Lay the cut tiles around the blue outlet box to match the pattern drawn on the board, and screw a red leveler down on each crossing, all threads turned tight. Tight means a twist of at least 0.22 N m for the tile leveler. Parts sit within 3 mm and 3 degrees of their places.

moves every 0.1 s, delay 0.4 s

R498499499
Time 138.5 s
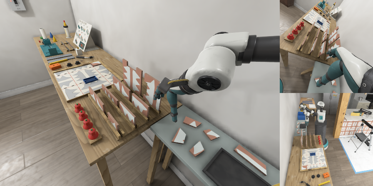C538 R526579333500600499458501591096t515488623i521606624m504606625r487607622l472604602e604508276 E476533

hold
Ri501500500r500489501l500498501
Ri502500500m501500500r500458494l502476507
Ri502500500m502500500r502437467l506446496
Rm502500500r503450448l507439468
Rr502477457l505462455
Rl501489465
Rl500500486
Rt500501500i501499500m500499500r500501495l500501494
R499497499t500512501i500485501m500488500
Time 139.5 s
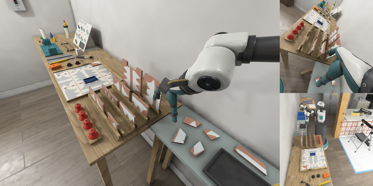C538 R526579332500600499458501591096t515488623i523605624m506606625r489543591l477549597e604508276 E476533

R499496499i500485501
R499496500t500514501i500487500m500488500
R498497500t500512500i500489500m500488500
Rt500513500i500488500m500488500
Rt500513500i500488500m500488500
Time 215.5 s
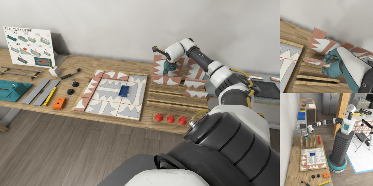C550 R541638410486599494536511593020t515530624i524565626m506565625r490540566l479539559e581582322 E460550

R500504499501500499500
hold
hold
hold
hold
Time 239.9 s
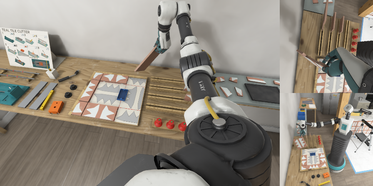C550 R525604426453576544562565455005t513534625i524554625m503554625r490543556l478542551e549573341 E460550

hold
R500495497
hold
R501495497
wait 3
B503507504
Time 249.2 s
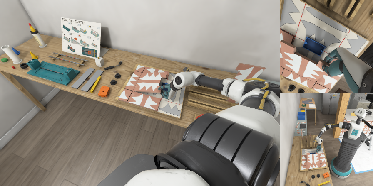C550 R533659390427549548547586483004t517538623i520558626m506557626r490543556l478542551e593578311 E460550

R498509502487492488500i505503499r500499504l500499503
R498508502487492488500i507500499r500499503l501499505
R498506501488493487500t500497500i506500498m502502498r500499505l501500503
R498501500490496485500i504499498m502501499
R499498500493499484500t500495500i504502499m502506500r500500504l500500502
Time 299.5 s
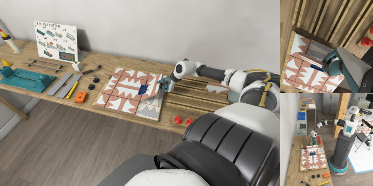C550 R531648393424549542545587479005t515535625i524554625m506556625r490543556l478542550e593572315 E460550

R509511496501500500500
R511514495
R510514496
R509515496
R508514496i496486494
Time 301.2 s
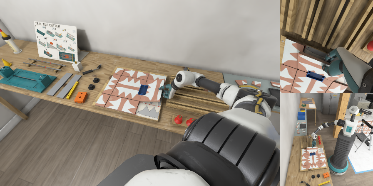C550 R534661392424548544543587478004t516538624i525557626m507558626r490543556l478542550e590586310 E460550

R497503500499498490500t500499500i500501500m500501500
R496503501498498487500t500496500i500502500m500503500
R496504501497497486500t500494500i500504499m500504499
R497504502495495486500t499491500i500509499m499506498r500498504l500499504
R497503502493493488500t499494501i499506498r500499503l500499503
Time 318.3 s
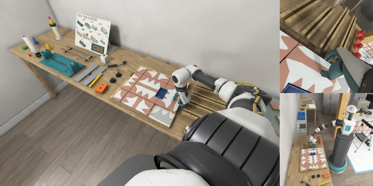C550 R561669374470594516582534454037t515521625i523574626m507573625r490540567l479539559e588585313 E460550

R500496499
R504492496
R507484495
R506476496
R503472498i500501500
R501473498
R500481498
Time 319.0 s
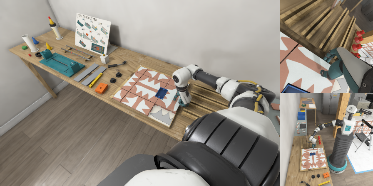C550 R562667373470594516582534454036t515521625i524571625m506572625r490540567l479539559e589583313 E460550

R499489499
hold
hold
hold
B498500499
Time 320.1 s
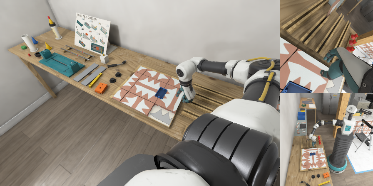C550 R564656372470594516582534454036t515521625i524572625m506572625r490540567l479539559e594563317 E460550

B445490478
B443490477
B443491477
B445491478
B450492480
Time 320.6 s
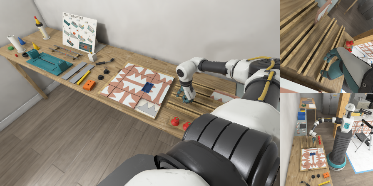C550 R564656372470594516582534454036t515521625i524572625m506572625r490540567l479539559e593563318 E460550

B455492481
B463494485
B472495489
B482497493
B492498496
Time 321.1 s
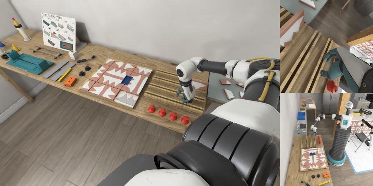C550 R563656373470594517582535454036t515521625i524572625m506572625r490540567l479539559e592563319 E460550

hold
hold
hold
hold
hold
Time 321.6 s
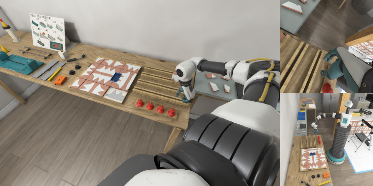C550 R563656373470594517582535454036t515521625i524572625m506572625r490540567l479539559e591564319 E460550

hold
hold
hold
hold
R498497506501494501500t500506500i500495500m500495500
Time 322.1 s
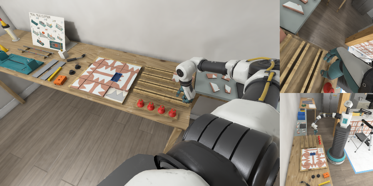C550 R564656372470594516582534454036t515521625i524572625m506572625r490540567l479539559e593563318 E460550

R498495514503487502500
R498493524505480503500t500506500i500495500m500495500
R498491531506473504500t500504499i499498500r500500499
R499488537508466502500t501511497i499495499m500495498r500500497l500501499
R501485541509460500500t500503499i500498499m500498499r500500499l500501500
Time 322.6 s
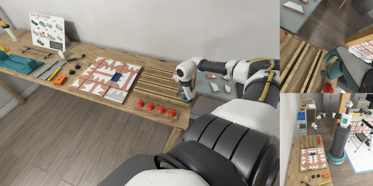C550 R563656373469594516583535456034t515522625i524571625m506571625r490540567l479539559e593564318 E460550

R503482542510457497500t500506499i500496499m500497499r500500498l500501499
R505481541510457494500t499494502i500501501m500502502r500500501l500500501
R509480540511457490500m500502501
R511480538510457487500
R514480535510459483500t500498500
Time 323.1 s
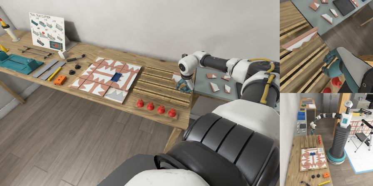C550 R563652389458591507591541505015t516534623i523564625m506564624r490540565l479539559e592565319 E460550

R516481532509461481500
R517486528508466481500
R515493523506471482500
R510506514504482487500
R505514507503490493500
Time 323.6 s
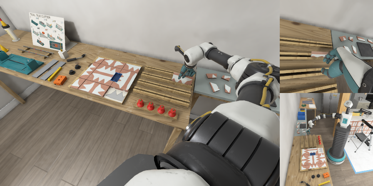C550 R568643409474596496566521572022t515528625i523565626m506565625r490540566l478539560e590568320 E460550

R500512501
R499504499
hold
hold
hold
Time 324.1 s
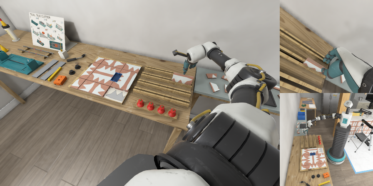C550 R575643419500600499534501594022t515528624i523565626m506566625r490540566l478539560e586575321 E460550

hold
R500497499
hold
hold
R499498498
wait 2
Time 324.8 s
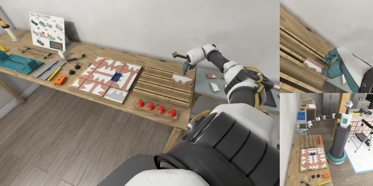C550 R575645419500600500533500594022t515528624i523565626m506566625r490540566l478539560e586576321 E460550

R499505498
R499512498
R499517498
R499514499t500505500i500494500m500495500
R499510498
Rt500505500i500494500m500495500
R499500498t500504500i500494500m500495500
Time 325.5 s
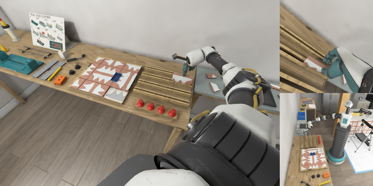C550 R576648419500600500533501594022t515528624i523565626m506566625r490540566l478539560e585577320 E460550

Rt500504500i500494500m500495500
Rt500504500i500493499m500495500
Rt500499500i500499499m500495500
Rt500505498i499496498m500499499
Rt501513496i498493498m499497498r500500498l501500498
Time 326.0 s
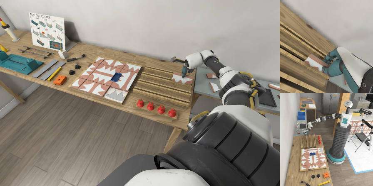C550 R575652419500600500533500594009t515534625i524557626m506558625r490540566l478539560e584581320 E460550

Rt502520493i498490497m499494496r500500497
Rt502521493i498489496m499492496l501500497
Rr500500497
Rr500500497l500500498
Rt502519493l500500498
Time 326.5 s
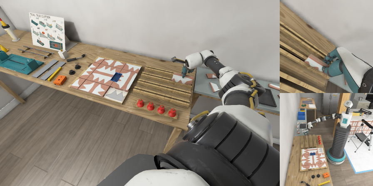C550 R576652419500600500533500594006t515535624i524555626m506556625r490540565l479539559e584581320 E460550

R499492499i497489496r500500497l500500498
R499482499
R498471499r500501497l500501498
R496464498501501501500
R488467495501507506500
R476477492501516513500r499501499l500501498
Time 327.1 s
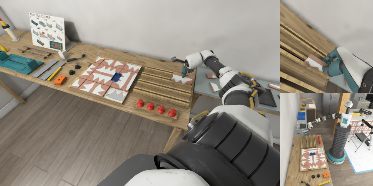C550 R576652419500600499533501594005t515535624i524555626m506556625r491540560l479540555e584581320 E460550

R467486490501523519500
R463490489502526521500
R464491488502527522500r500501499
R465491487501528522500
R467491487501529521500
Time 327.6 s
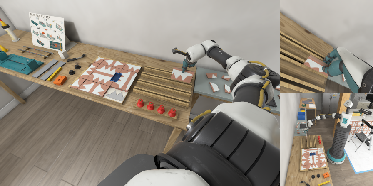C550 R571639418492600501542503591005t514535624i524555626m506556625r490541557l479541552e588570320 E460550

R467492486501530521500
R469494486501530520500
R472495485500530520500
R473497485500530519500
R475499484501530519500
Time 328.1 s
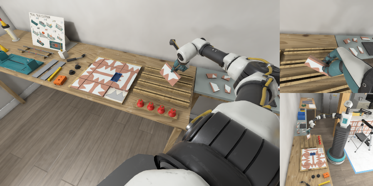C550 R552635413460590515575523562005t514535624i524555626m506556625r490542556l478541551e589568320 E460550

R476501484501531519500
R479503483500531518500
R479506482500531518500
R481508482500531517500
R482509481500531517500
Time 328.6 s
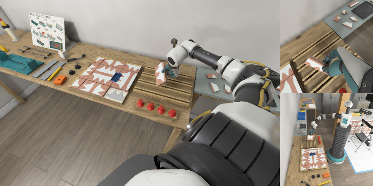C550 R538634406447574541585550519005t514535624i524555626m506556625r490542556l478541551e589571320 E460550

R483511479501532517500
R484512478501532517500
R485514477500532517500
R486515477500531516500
R487515476500531515500
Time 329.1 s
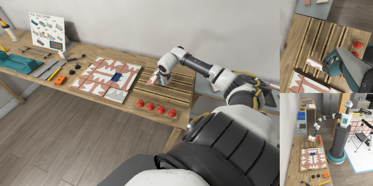C550 R528638399457560568565573477005t514535624i524555626m506556625r490542556l478541551e586581318 E460550

R488514477500529514500
R490511481501524512500
R493507487501516508500
hold
R499499498500502501500i498488495m500493497r500501500
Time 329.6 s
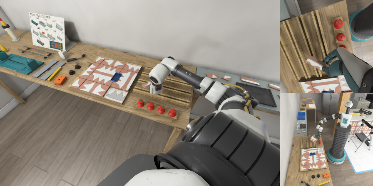C550 R523645389485551585523585452005t514535624i524555626m506556625r490542556l478541551e582592314 E460550

hold
hold
hold
hold
hold
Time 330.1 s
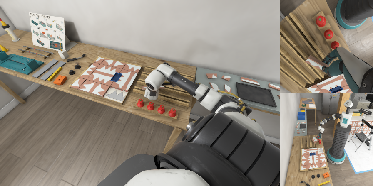C550 R521649383500550586500586450005t514535624i524555626m506556625r490542556l478541551e580598312 E460550

R499498499
Rt504520493
hold
hold
B501502499
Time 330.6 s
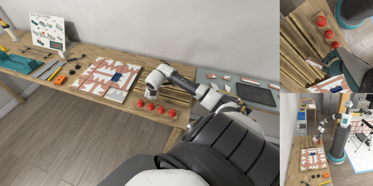C550 R521649384500550586500586450005t514535625i525553626m506556625r490543556l478541551e580598312 E460550

B505506496
R498498499 B511513493
B517521489
B523528485
B528533482
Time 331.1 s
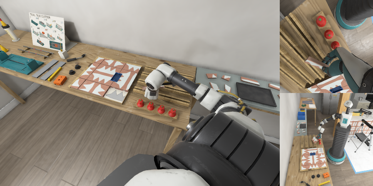C550 R521649383500550586500586450005t514535625i525553626m506556625r490543556l478541551e580598312 E460550

Rt505521493 B533539478
B537544476
B541548473
B544550472
B546553470
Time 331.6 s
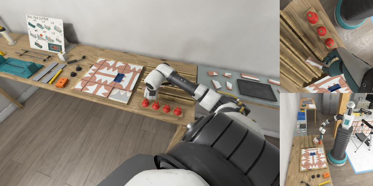C550 R520649383500550586500586450005t514535625i525553626m506556625r490543556l478541551e581598312 E460550

B547555469
B547555469
B547554470
B546553471
B543550472
